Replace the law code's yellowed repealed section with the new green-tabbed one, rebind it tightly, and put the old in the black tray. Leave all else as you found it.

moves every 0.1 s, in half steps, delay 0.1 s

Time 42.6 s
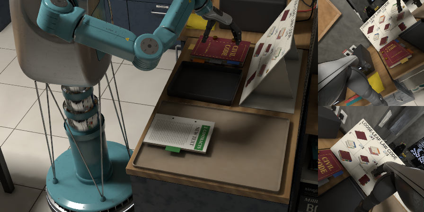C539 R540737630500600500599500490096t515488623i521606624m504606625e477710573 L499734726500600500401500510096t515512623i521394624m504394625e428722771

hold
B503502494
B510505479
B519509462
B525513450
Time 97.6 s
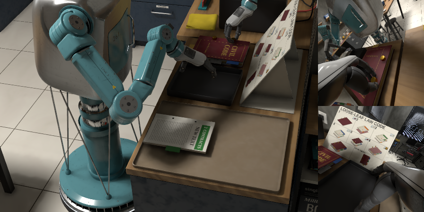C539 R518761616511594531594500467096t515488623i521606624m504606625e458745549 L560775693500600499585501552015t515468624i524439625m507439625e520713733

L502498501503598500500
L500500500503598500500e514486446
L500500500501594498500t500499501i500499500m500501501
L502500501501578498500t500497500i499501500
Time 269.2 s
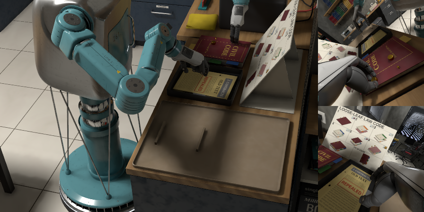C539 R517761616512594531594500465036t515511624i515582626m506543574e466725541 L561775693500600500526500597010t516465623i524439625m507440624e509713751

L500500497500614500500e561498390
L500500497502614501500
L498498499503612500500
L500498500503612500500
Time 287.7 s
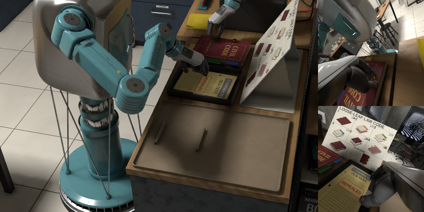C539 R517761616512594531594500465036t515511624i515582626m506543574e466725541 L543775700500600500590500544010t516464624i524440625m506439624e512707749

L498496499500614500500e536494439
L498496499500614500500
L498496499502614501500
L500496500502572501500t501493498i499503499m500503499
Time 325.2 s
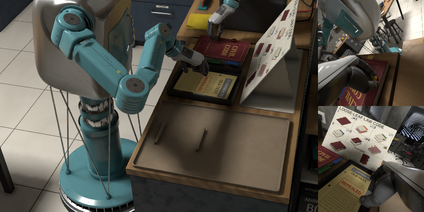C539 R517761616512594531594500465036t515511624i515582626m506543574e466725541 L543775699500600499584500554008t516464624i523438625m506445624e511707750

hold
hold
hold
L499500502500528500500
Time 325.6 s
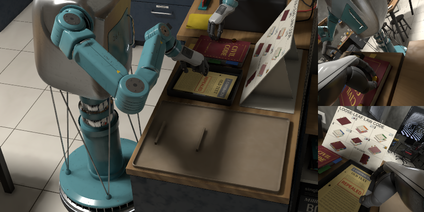C539 R516761616512594531594500465036t515511624i515582626m506543574e466725541 L543775699500600499572501569007t513464623i524438625m506445624e508708753

L500500500500556500500t502491498m501500500
L500500500501566498500t502490497i499509497
L500500500501562498500t502492498i499508498m500501500e527496462
L500500503t500498499i499503499m499500500
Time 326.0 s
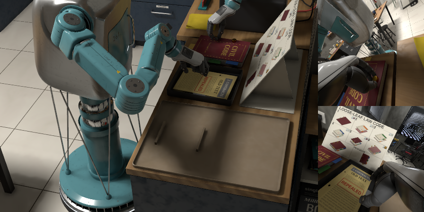C539 R517761616512594531594500465036t515511624i515582626m506543574e466725541 L543775699500600498591501543007t513463624i524437625m507445624e513709747

L500500503500502500500t499500500i500501500
L500500503500486500500t499501500i500500499m500498500
L500496503500484500500t499502500i500499500m500497501
L500484503t500503500i500499500m500496501
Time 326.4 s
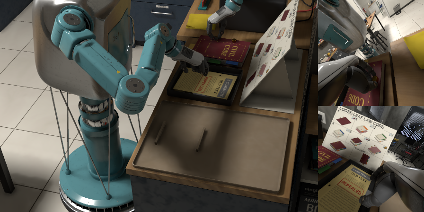C539 R516761616512594531594500465036t515511624i515582626m506543574e466725541 L543775699500600498595500533009t513464624i524436626m506446624e514708745

L499472502500494500500t500506500i499495500m500492501
L500468500t501507500m501489500
L501470498i500498499
L500480500t501504501i500501500
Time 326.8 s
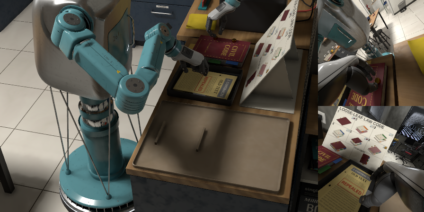C539 R516761617512594531594500465036t515511624i515582626m506543574e466725541 L543770700500600498593500537020t513470624i524432625m506437625e513706747

Lt501502501m500499501
hold
Lt501500500
L501498498t501501500i500499500m500499500
R500496500 L501484498
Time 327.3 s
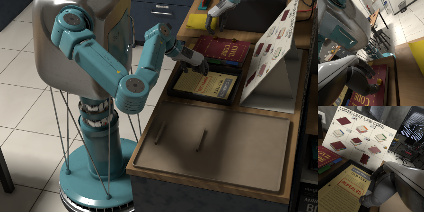C539 R516761616512594531594500465036t515511624i515582626m506543574e466725541 L543767700500600498593501537026t515474625i524432625m506433625e513706748

R500492500 L500466500t500502500i500498500m500498500
R500488500 L494450500t500503500i500497500m500497500
R500486500 L490444499t500502500i500498500m500498500
R500484500 L488450498502492501500t500504500i500497500m500496500e491476514
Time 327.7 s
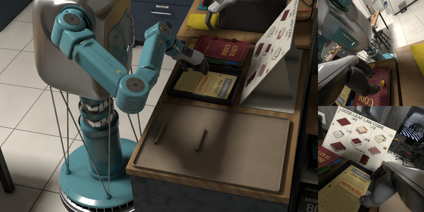C539 R516759616512594531594500465036t515511624i515582626m506543574e466725541 L542761699500600498593500538030t515476625i524430625m506431625e513704749

R500480500 L487462500502482501500t500502500i500499500m500498500
R499476502 L483470499500474500500t500505500i500496500m500496500
R499474502 L480472499500468500500t500502500i500498500m500499500
R500472500 L477472499500466500500t500505500i500495500m500495500
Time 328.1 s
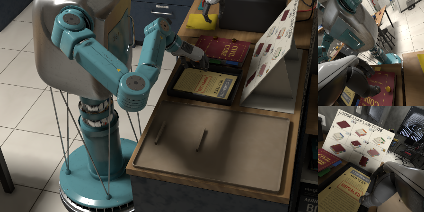C539 R516755616512594531594500465036t515511624i515582626m506543574e467723541 L539752699500600499588500548037t515479625i524428625m507427625e510700753

R500472500 L476472498500466500500t500502500i500499500m500498500
R500474500 L474472499502466501500t500506500i500494500m500494500
R500478500 L474470499500466503500t500502500i500499500m500499500
R500482500 L473470498499466502500t500506500i500494500m500494500
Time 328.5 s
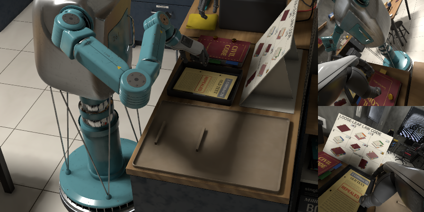C539 R516749617512594531594500465036t515511624i515582626m506543574e469720541 L534746699501600500573499569045t515483625i524423626m507423626e503698760

R500486500 L473472498500466500500t500501500i500499500m500499500
R500488500 L474474499500468500500t500506500i500494500m500494500
R500490500 L479476500500472500500
L487486500500484500500
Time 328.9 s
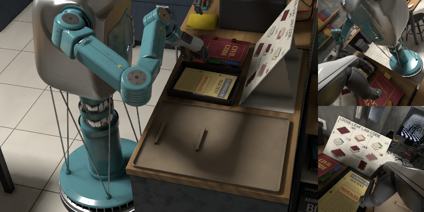C539 R516746617512594531594500465036t515511624i515582626m506543574e469718541 L529740699500600500553500584053t515487625i524419626m507419626e495697767

hold
hold
hold
hold
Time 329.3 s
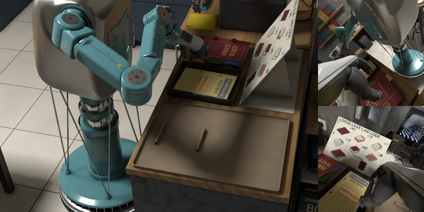C539 R516745617512594531594500465036t515511624i515582626m506543574e470718541 L527738699501600500547500588061t515491625i524416626m507415626e492697768

hold
hold
hold
hold
